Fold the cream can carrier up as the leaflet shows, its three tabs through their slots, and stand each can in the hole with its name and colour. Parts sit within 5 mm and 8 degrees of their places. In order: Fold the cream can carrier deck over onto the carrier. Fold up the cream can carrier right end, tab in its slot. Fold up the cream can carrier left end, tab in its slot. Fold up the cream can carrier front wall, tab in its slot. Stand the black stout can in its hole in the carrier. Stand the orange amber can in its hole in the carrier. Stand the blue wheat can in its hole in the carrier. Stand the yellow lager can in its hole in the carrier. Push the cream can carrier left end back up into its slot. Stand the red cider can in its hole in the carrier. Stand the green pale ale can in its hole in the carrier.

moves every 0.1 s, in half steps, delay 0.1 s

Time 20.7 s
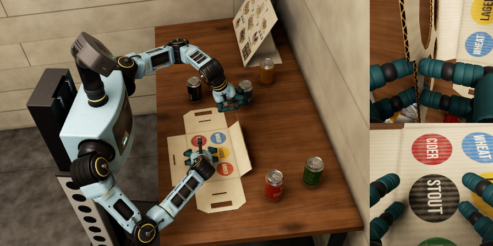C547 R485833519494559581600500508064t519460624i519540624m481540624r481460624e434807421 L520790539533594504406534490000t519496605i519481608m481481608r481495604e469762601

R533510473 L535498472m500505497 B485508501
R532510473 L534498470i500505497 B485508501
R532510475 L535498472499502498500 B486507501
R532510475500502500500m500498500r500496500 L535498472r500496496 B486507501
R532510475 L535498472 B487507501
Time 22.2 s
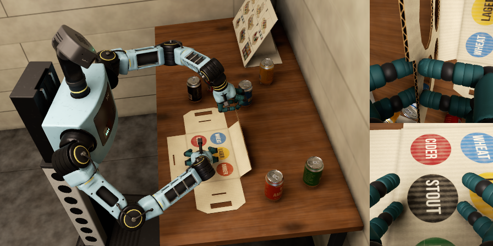C547 R485833519494559581600500508064t519460624i519540624m481538624r481458624e425803433 L520790538534594503406534490000t519495605i519481608m481481608r481495603e462761597

Rm500502501
hold
Rm500503500r500502500
Rm500504500
Rr500503500
Rm500505501r500503500
Rr500503500
Rm500505501r500504500
Li500505498
Rm500506501
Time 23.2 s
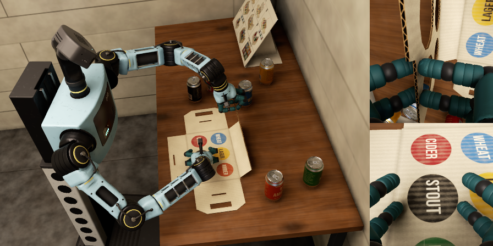C547 R486833519494559581600500507064t519460624i519540624m481538624r481458624e424803433 L521790538534594503406534491000t519495605i519481608m481481608r481495603e462761596

Rr500504500
Rr500505499 Lr500495494
Rm500507501
R499502498500500500500r500505499 L490506498501500497500
R500508500 L474516497501500493500m500505498
R500510500 L455526495501500488500
Rm500507500 L444534494502500486500
Rm500508500 L439542494502500486500
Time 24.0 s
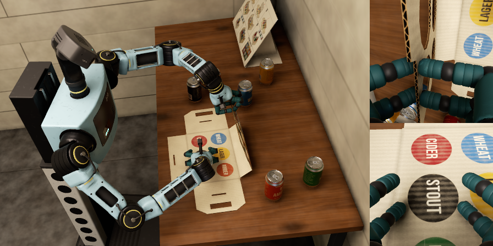C547 R485833518494558581600499507064t519460624i519540624m481539624r481462623e424803433 L516792537539592503409539491000t519495604i519481608m481481608r481495602e460763600

Rr500501501 L437544493502500486500
Rr500500501 L435546494502500486500
Rr500499501 L435546494503502483500
Rr500499501 L437544495503502483500
L440542496502500486500
